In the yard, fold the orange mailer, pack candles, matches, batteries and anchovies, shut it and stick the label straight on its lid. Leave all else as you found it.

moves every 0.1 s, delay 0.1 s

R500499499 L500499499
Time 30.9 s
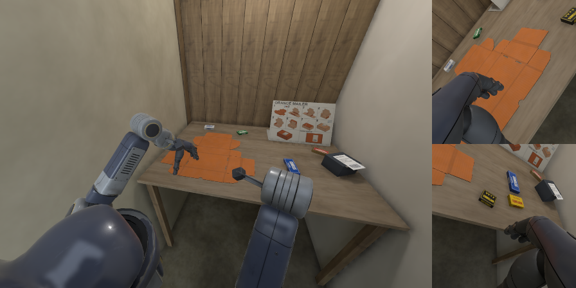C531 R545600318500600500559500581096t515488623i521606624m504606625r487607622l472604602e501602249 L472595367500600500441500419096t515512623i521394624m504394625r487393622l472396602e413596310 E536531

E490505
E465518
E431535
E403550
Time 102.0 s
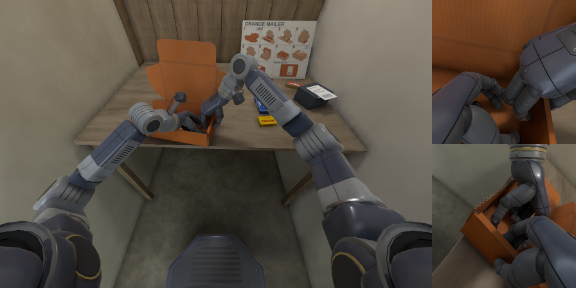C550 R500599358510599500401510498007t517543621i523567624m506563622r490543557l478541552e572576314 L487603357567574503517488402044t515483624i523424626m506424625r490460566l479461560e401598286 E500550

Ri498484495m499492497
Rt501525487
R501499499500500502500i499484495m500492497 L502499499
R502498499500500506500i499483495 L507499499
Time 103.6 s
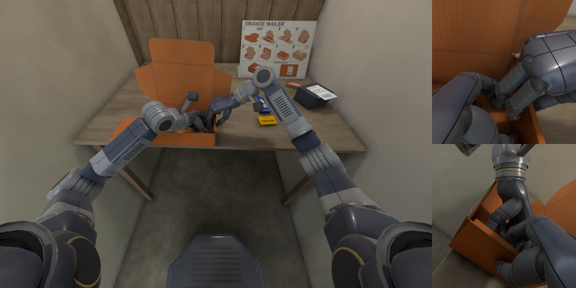C550 R502598359477597500403477498005t514540623i523559623m506560622r489544557l478542551e579590308 L496603358567574503517488402043t512482624i523424625m506424625r490460566l479461560e406597292 E500550

Lt509501501
Rt504533482 L505500498
Lt509501500i501500500
R496501496499501499500t505533482 L505500497t509501500
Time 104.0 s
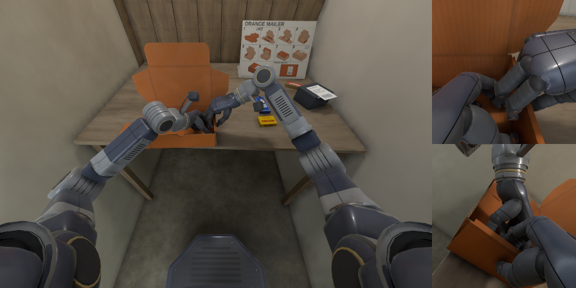C550 R502598359477597500403477498005t513540623i523559623m506560622r489544557l478542551e579589308 L496603358567574503517488402043t513483625i523424625m506424625r490460566l479461560e407597292 E500550

R495502491500501494500 L503500495500501499500t510500500e498499499
R494503485500501491500 L502500491t510500500
R495503483m500493496e503497501 L502499489i501499500
R496502486498500498500 L503499489t511499500i501498500
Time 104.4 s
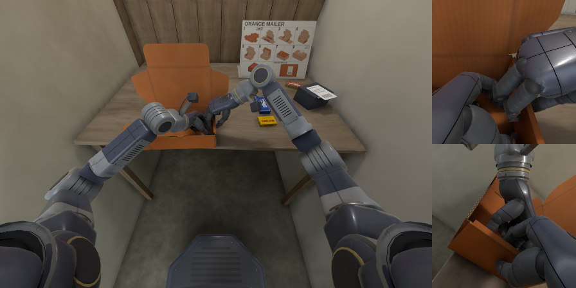C550 R501598355486599501401486499004t513540623i523560623m506560622r489543556l478542551e580588308 L496603356567574502516488402044t513484624i524425625m506424625r490460566l479461560e405597290 E500550

R497502491 Lt511498500
Lt511497500i501498500
hold
Rt506533482 Lt511496500
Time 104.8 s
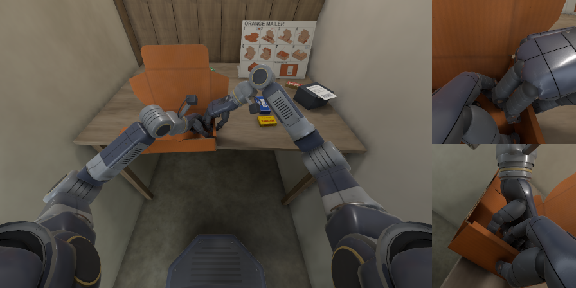C550 R502598353486599501401486500005t513540623i523559623m506560622r489543556l478542551e581588308 L496603354567574502516488402045t514485624i524424625m506424625r490460566l479461560e405598290 E500550

Rt505527487i500497499m500495497
R496504496t504521491i500501500m500498499 Li500498500
R496506496499500499500t503517493i500503500m500500499 L502499499t511495499
R496508497t503515494i500504501m499501500 L496498499i500498500
R497509498498500499500t503514495i499500500m500502500 L490498498
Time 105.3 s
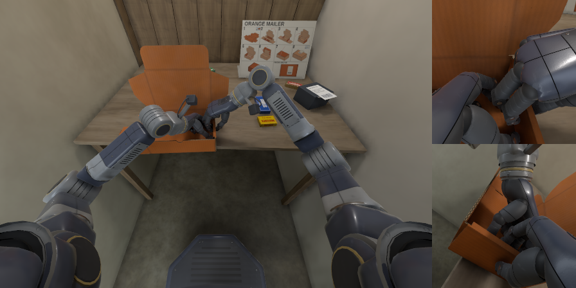C550 R501598353486599502401486500007t513540624i523562624m506561622r489543556l478542551e580588308 L494603354567574502516488402043t517481624i524423625m506424625r490460566l479461560e404598289 E500550

R498511498t504512496i500499500 L487499499t508498500i500501500
R498514499m500502501 L486500499t503499500
R500517499497500500500t503513496m500500501 L486500500t495501501
R500519499t503512496m500500501 L488500500t491503500e493498493
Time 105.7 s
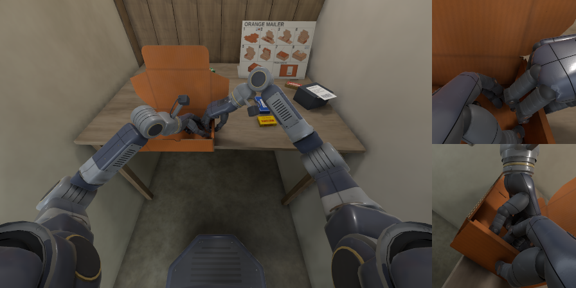C550 R501599354484599503401484499007t514540624i523562624m506563623r489543556l478542551e580589308 L488603354568574502516488402041t522480624i524424625m506424625r490460566l479461560e401599286 E500550

R500518499497500499500 Lt492503500
Lt495502500
hold
Rt502511496
hold
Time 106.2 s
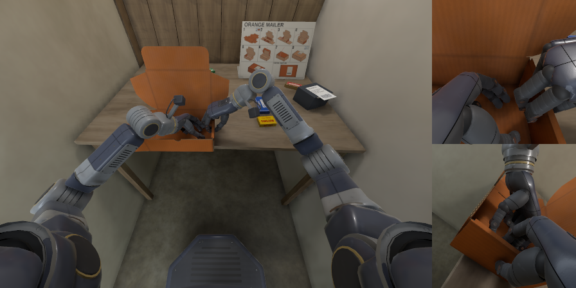C550 R501599354484599504401484499007t514541623i523562624m506563623r489543556l478542551e580590308 L487603354568574502516488402044t515483624i524424625m506424625r490460566l479461560e400599285 E500550

hold
Rm500501500 L499501501
L499501502
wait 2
Rt502509497 L485488496502506505500t500503500i500497500m500497500
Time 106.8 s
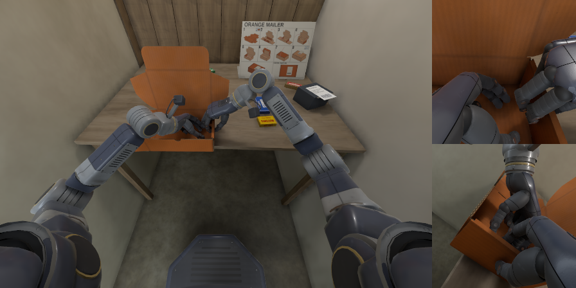C550 R501599354484599504401484499007t514541623i523562624m506564623r489543556l478542551e580590308 L487603354567574501515488402044t515483624i524424625m506424625r490460566l479461560e400599285 E500550

Rt501504499 L470477493505512509500t500507500i500494500m500493500
Rt500499500i500501500 L463475495505512509500t500506500
R499516499t500498500i500502500m500502500 L462480497504510509500
R500510499495502497500t500498500i500504500m500504500r500500501 L459485499503507508500e482485485
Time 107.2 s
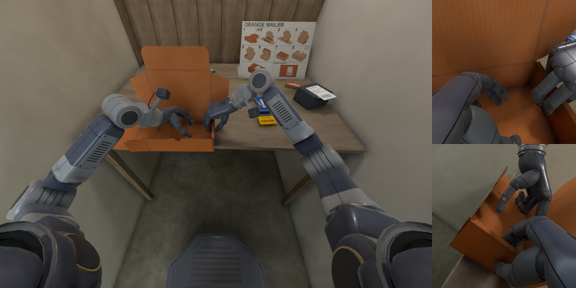C550 R500599354484599503401484499012t514537624i523563624m506565623r489543555l478542550e581590308 L470593352556583497500497400056t515489624i524418625m506417625r490460566l479461560e393591281 E500550

R501503500496504496500t500497499i500505500m500505500 L456489501502505507500e483487483
R500496500497504495500t501485500i500510501m500510501r500499504l501498502 L452491501502504506500e486490482
R499488500497502495500t501485500i500508501m500507501r500499504l501498505 L450491501501504506500e488492482
R498478499497504497500i500504501m500503501r500498507l500499504 L448491500501503506500e490492484
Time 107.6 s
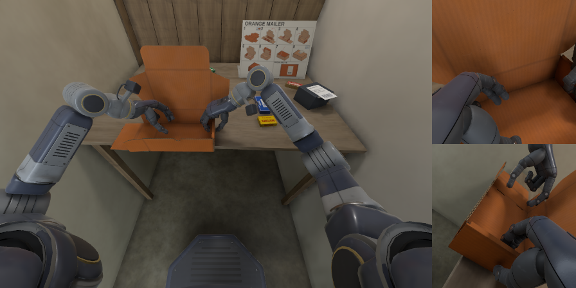C550 R500596353491600500401491504034t514524624i523573625m506574624r490542559l478540554e580586309 L448590352548588496494498400056t515489624i524418625m506417625r490460566l479461560e386587272 E500550

R498471499497508500500m500499501r500499503l500499506 L447493500502503506500e491493484
R499465500495514504500r500500502 L449495500502502505500e492494486
R497464502493521506500t501499501r500500502 L453495501501501505500e494493490
R487479505491530505500l501500502 L459496502500501505500e495492494
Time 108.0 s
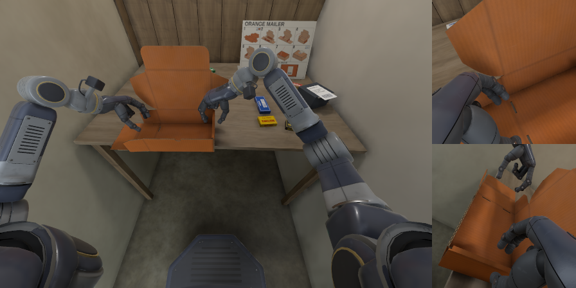C550 R498581354484599495406487531036t515521624i523572625m506573625r490541563l478539559e580580311 L426588353541591496492500400056t515489624i524418625m506417625r490460566l479461560e383584266 E500550

R476497507489536503500r500500502 L464498503501501505500e496492496
R470507507487539504500r500500502 L470502506501500506500
R471510507488540506500 L474505510500500506500
R481523505491535506500r500499501 L480508516500500505500
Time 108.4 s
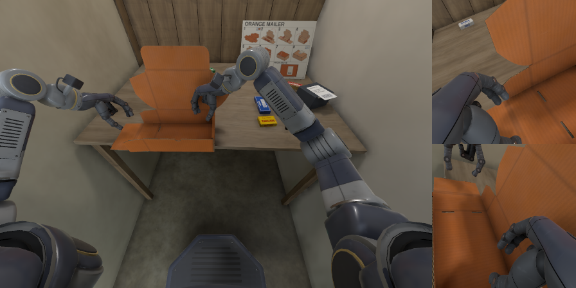C550 R487584357475596489434491574036t515521625i523572625m506573625r490541565l479539560e576579313 L414588356535594497491500400056t515489624i524418625m506417625r490460566l479461560e381581266 E500550

R491534502493528504500 L487512523501500504500
R496537501495520503500e499520493 L497516532
R496534500497513503500e501519492 L504517536
R498530500499507502500e501517492 L511513525
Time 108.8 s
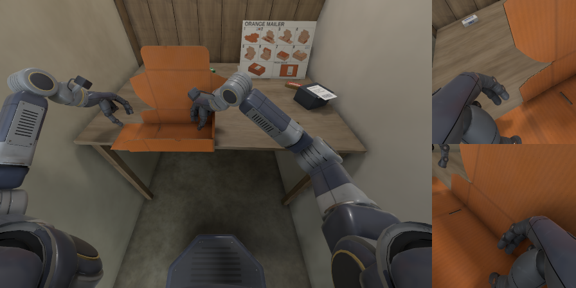C550 R483600358466594491462495592036t515521625i523572625m506573625r490540566l479539560e575588310 L412596370532595497491500400056t515489624i524418625m506417625r490460566l479461560e385580274 E500550

R499526499 L519507510
R500520498 L528503501
R501516498 L533501499e503501506
R501518499 L522500500e502499505
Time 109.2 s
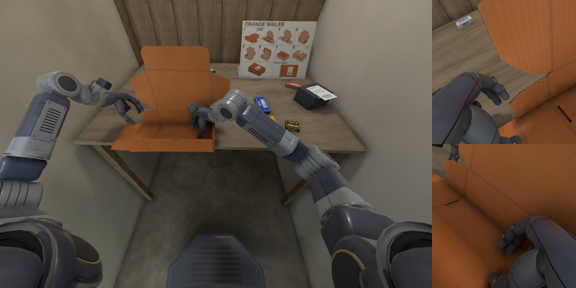C550 R482606359467594493462493592036t515521624i523572625m506573625r490540566l478539560e575592308 L423597372531595497491500400056t515489624i524418625m506417625r490460566l479461560e387581278 E500550

R502519500
L501501501
R501519499t499499500
Rt498499500
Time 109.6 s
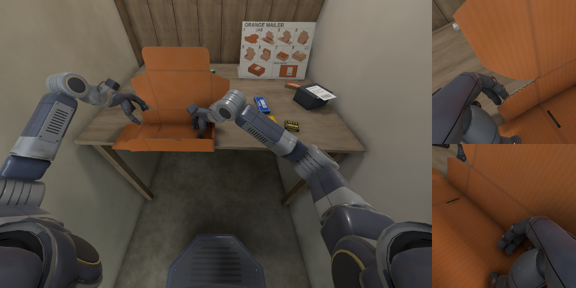C550 R482606359468594493462494592036t516521624i523572625m506573625r490540566l478539560e575592309 L423598372531595498491500400056t515489624i524418625m506417625r490460566l479461560e387581279 E500550

R501519499498501502500i500501500
Rt499505500i500499500m500498500l500500499
Rt499509499i500496500m500496500r500500497l501500497
Rt500513498i500494499m500494499 L501499501
Rt500512498i500496499m500495499r500500497l501501497
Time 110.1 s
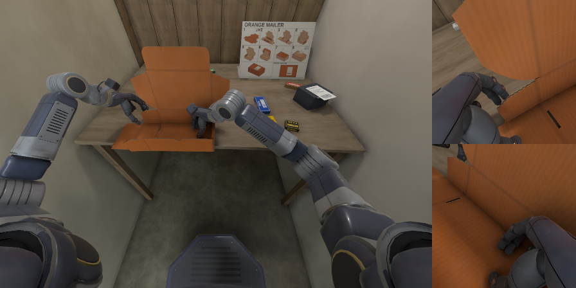C550 R482606359468595493462494592029t517525623i523568624m507571624r490540563l479539557e575592309 L424598372531595498491501400056t515489624i524418625m506417625r490460566l479461560e387581279 E500550

Rt499510499r500500497l501501497
R502517499t498502500i500501500m500498501
Rt498498501i500502501m500500502r500500497l500500498
Rt498495501i500503501r500501498l500501498
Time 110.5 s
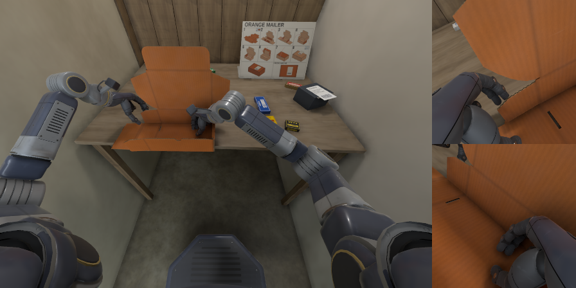C550 R482607359468595495462492592024t518530622i523569625m507569623r490540560l479540554e575592309 L424598372531595498491500400056t515489624i524418625m506417625r490460566l479461560e387581279 E500550

Rt498494502m500502502l500501499 L501500499
Rr500501501l501500501 L500500496500501501500
Rt497493502i500501500r500500503l501500503 L499499491
Ri500501500l501499503 L501499484500501502500
Ri500501500r500500503 L503499478500500504500
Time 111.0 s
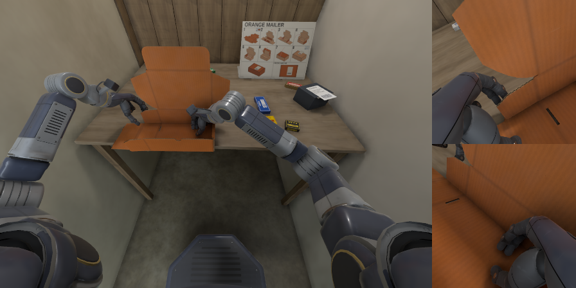C550 R482607359468594495462492592025t518530623i523571625m507569623r490541562l479540556e575592309 L423597368530595497490501401056t515489624i524417625m506417625r490460566l479461560e386582276 E500550

Rm500503502l500500502 L506499474500500505500
L510499474500500505500e493500484
Rt497492502i500501500r500500501l500500501 L514500477500500505500
L519500482500500505500i499502501
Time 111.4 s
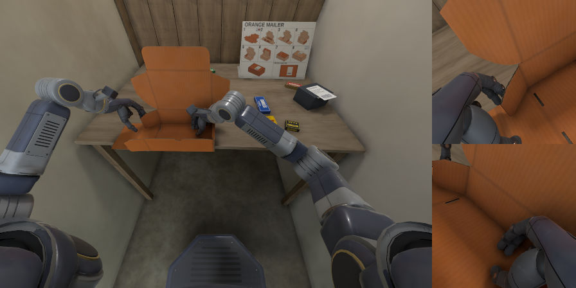C550 R482606360468594495462492592025t518530623i523571625m507569623r490541564l478540558e575592309 L427597358522597498490501400057t515489624i524416625m506417625r490460566l479461560e383583269 E500550

Rr500499501 L523500486500501505500
L526500491500501505500
Rl501500501 L527500497500500504500i500502500
L526500502500500504500i500502500e504491516
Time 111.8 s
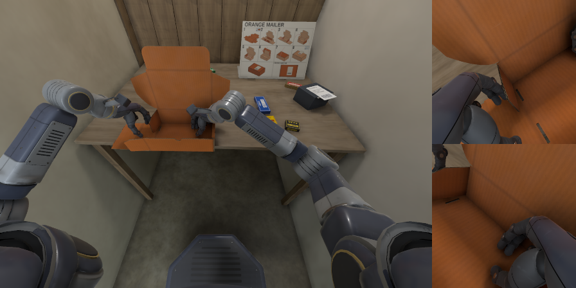C550 R482606360468594494462492592026t518530623i523572625m507569623r490540564l478539558e575592309 L435597353516599499490501401057t515489624i523417626m506417625r490460566l479461560e384581272 E500550

L524501503500500505500e504488517
L524501506500501505500i501501500
L523501512500501505500
L520500515501500505500
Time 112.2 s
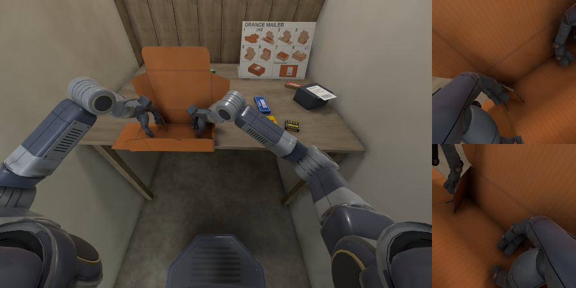C550 R482607360468594494462493592026t518530623i523572625m507569623r490540565l479539559e575592309 L446597356508600499489500401056t515489624i523419626m506417625r490460566l479461560e387577281 E500550

L516500515501500505500i501499499
L506499510502501503500
L493497502503501499500i500498500m501499500
L478494493506502496500
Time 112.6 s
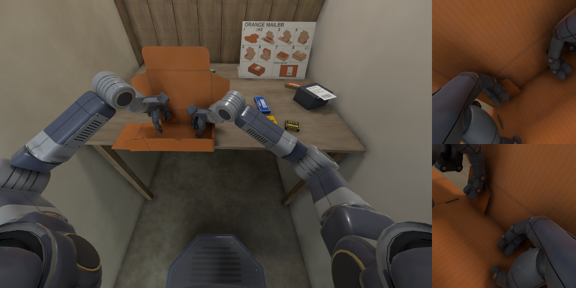C550 R482607359468594494462492592026t518530623i523572625m507569623r490540565l479539559e575592309 L449597360504600501489502401055t515489624i524418625m506419625r490460566l479461560e388576284 E500550

L464491485509504493500e481520453
L456489477513506493500e482528437
L454489470517507495500e491536429
L460491468517507496500e502538432
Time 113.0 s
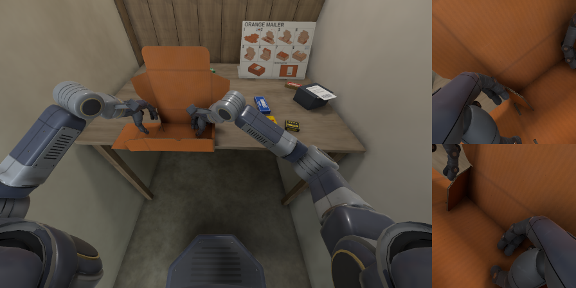C550 R482607359468594494462492592026t518530623i523572625m507569623r490540565l479539559e575592309 L434593353514598517483519403057t515489624i524417626m507417625r490460566l479461560e382587259 E500550

L469494471514507497500e510534444
L479498475512507498500e515529458
L488502478509506498500e516526467
L494505482506505499500
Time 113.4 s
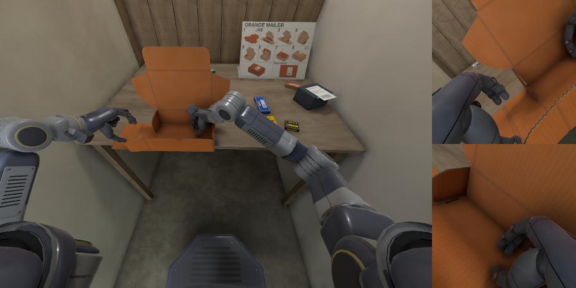C550 R482607360468594495462492592026t518530623i523572625m507569623r490540565l479539559e575592309 L421591341521591536475540412057t515489624i524417626m507417625r490460566l479461560e388601239 E500550

L498507487505504500500
L509507492503503500500
L526506498
L529504507
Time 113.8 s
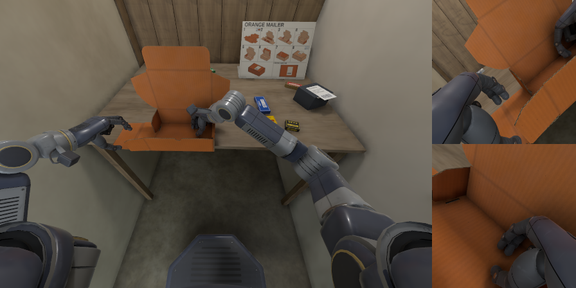C550 R482606360468594495462492592026t518530623i523572625m507569623r490540565l479539559e575592309 L423593336523588541471546416057t515489624i524417626m507417625r490460566l479461560e393607235 E500550

L518502517
L507500525e490490521
L504498530
L507498529500501500500
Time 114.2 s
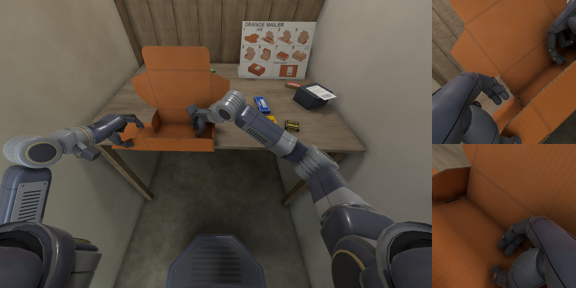C550 R482606360468594494462492592025t518530623i523572625m507569623r490540565l479539559e575592309 L430593344523589540471545416058t515490624i524417626m507417625r490460566l479461560e390604244 E500550

L513498525501504500500
L519498518502507500500
L524499513502509500500t499497500
L526499507501511500500
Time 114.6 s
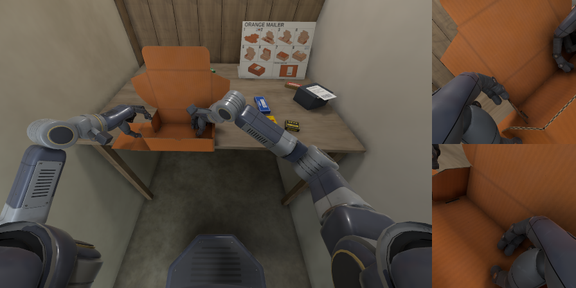C550 R482606360468594494462492592026t518530623i523572625m507569623r490540565l479539559e575592309 L437593354527588539463547420059t515491624i524417626m507417625r490460566l479461560e389602254 E500550

L526500502500511500500e500496513
L525500498500510500500t501497500e500497509
L525500496500509500500e501499508
L524500493500507499500e502501505
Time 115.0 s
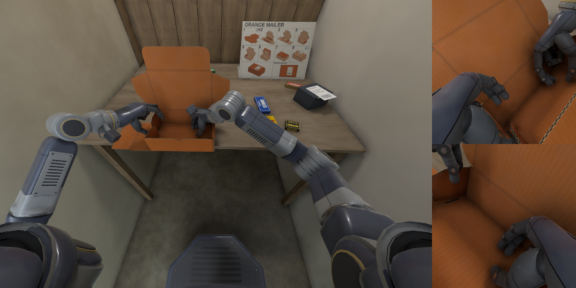C550 R482607360468594494462492592026t518530623i523572625m507569623r490540565l479539559e575592309 L448593354533588534451547426057t514490624i524417626m507417625r490460566l479461560e389601259 E500550

L522501489500505499500
L518501486500503500500t502498501
L515502485500502500500
L502499492500501500500
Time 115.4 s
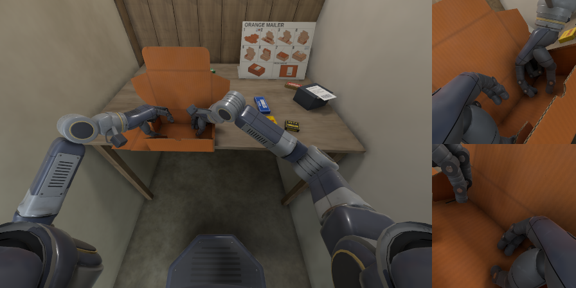C550 R482607360468594494462493592026t518530623i523572625m507569623r490540565l479539559e575592309 L456593348535588533447547429055t514487625i524417626m507417625r490460566l479461560e390603258 E500550

L483495504t502501500
L467492505499495500500t502503500
L461491496499488501500t501503499e492493481
L460490488498483501500t501503499e491493473
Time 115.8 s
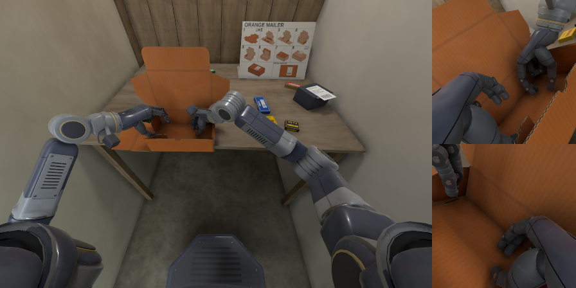C550 R482607359468594494462493592026t517530623i523572625m507569623r490540565l479539559e575592309 L446591348534588533451547427055t516487625i524417626m507417625r490460566l479461560e388601254 E500550

L461490486498482501500t500502500e493494473
L470492489498486501500t499501500
L486496495499493501500t499500500
hold
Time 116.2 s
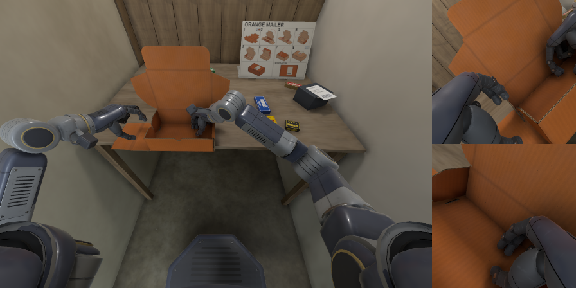C550 R482606360468594494462493592026t517530623i523572625m507569623r490540565l479539559e575592309 L431586343524589538468544416058t515490624i524417626m507417625r490460566l479461560e386599245 E500550

hold
hold
hold
L501501501
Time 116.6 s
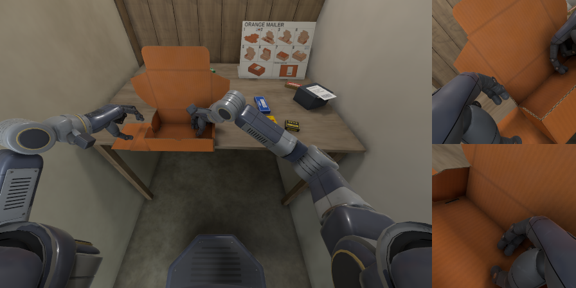C550 R482606360468594494462493592026t517530623i523572625m507569623r490540565l479539559e575592309 L431587343524589538468544416057t515489624i524417626m507417625r490460566l479461560e386599246 E500550

L502501501
L502501501
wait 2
L480503491503490500500
L460507481506479500500
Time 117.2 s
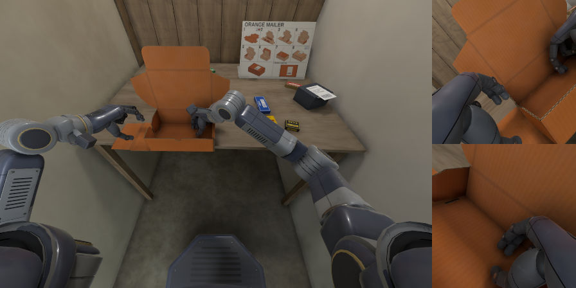C550 R482606359468594494462493592026t517530623i523572625m507569623r490540565l479539559e575592309 L430587343523589539469545416057t515489624i524417626m507417625r490460566l479461560e388601242 E500550

L456510478507477501500e537540466
L462513483506479501500e551548484
L471517488505481501500e557546496
L479520492505483501500e560541502
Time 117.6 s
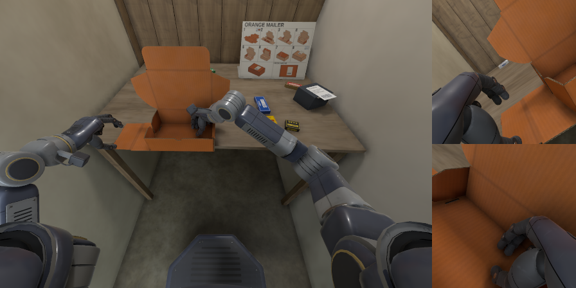C550 R482607360468594494462493592026t517530623i523572625m507569623r490540565l479539559e575592309 L410593335506584554500554416057t515489624i524417626m507417625r490460566l479461560e408620233 E500550

L486525496505485501500e571538509
L492530500504486501500e581531514
L496530503504489501500e580520517
L498526507503492501500e568510517
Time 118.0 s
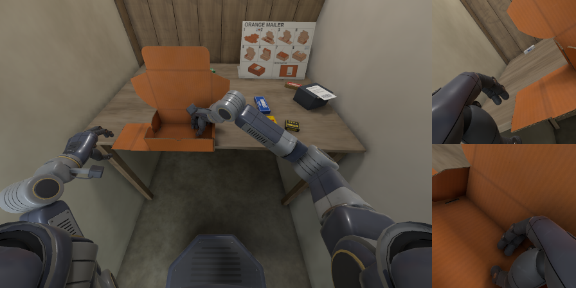C550 R482606360468594494462493592026t517530623i523572625m507569623r490540565l479539559e575592309 L405603334495580560515560421057t515489624i524417626m507417625r490460566l479461560e441634238 E500550

L500518522502495501500e523502509
L502507537502498501500e477499503
L501491530e459497503
L501477513
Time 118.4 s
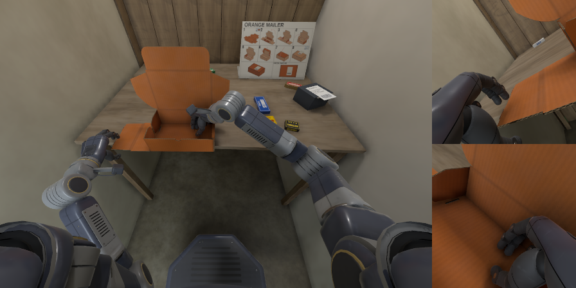C550 R482606360468594494462493592026t517530623i523572625m507569623r490540565l479539559e575592309 L405607345490578562519563424057t515489624i524417626m507417625r490460566l479461560e439633241 E500550

L503468503500499499500
L506465502500497498500
L509465504499496497500t500499500
L512466504498497497500t500498500
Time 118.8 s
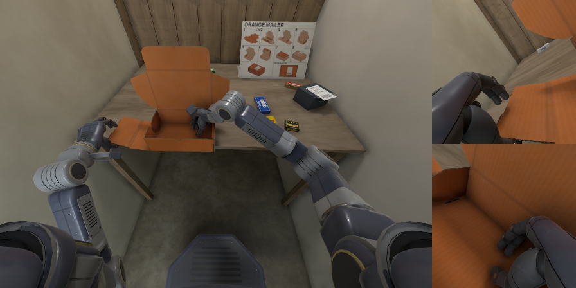C550 R482606360468594494462493592026t518530623i523572625m507569623r490540565l479539559e575592309 L407593346490579561524561425059t515491624i524417626m507417625r490460566l479461560e422629246 E500550

L516470505498500496500
L519474505498502496500t500496500
L524478506498504495500
L528482506498506495500
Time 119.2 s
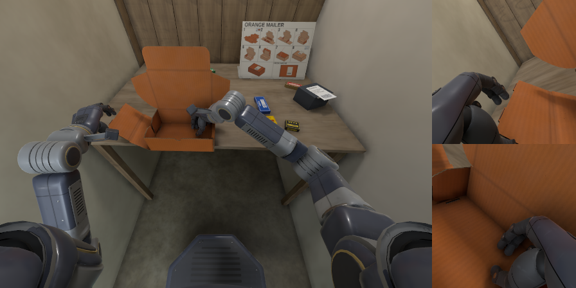C550 R482607360468594495462492592026t518530623i523572625m507569623r490540565l479539559e575592309 L413583348495580559526558423059t514491624i524417626m507417625r490460566l479461560e408620257 E500550

L530492503499512499500t502496501e489490509
L530501498500518502500
L528506497501523503500
L525506498503527504500t501500500i500501500
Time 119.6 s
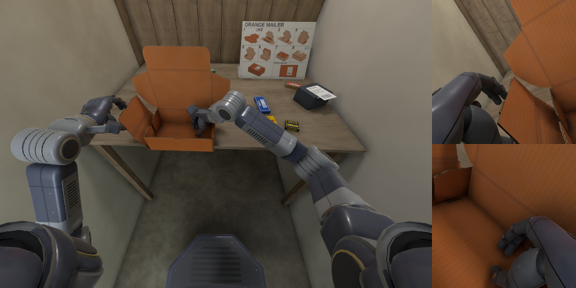C550 R482606360467594495462492592026t518530623i523572625m507569623r490540565l479539559e575592309 L427580348510581558505557418055t515487625i524416626m507417625r490460566l479461560e406618257 E500550

L520505501506533504500t500502499
L516504503508539502500
L513503506509543499500
L511502508509544497500
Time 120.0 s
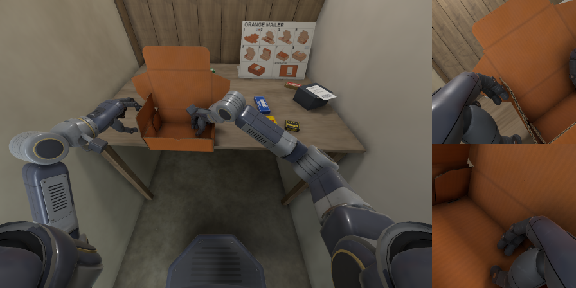C550 R482606360467594495462492592026t518530623i523572625m507569623r490540565l479539559e575592309 L435582348534577554467564430056t515488624i523417626m507417625r490460566l479461560e404618256 E500550

L510501509507541498500i501501499
L510501509504537501500
L510503509501534504500i501499500
L510505509499531505500e488463540
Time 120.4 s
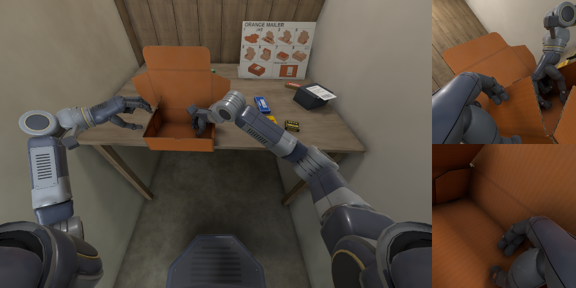C550 R482606360467594495462492592026t518530623i523572625m507569623r490540565l479539559e575592309 L440583352562574528433568469056t515489624i523419625m507417625r490460566l479461560e398607271 E500550

L510508509498527508500e491461537
L511510508498523512500i501498500e497464536
L511510506498516515500
L510509503498509517500
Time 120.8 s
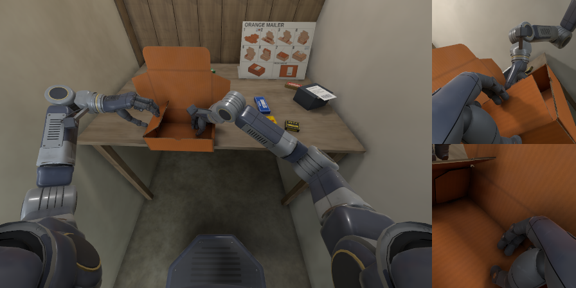C550 R482606359467594495462492592026t518530623i523572625m507569623r490540565l479539559e575592309 L443586354558581506419558492056t515489624i524417625m507417625r490460566l479461560e397592286 E500550

L507510502499503516500
L505512502499500515500i500500501
L505511502499500514500t500500501m499501501
L505510502499500514500
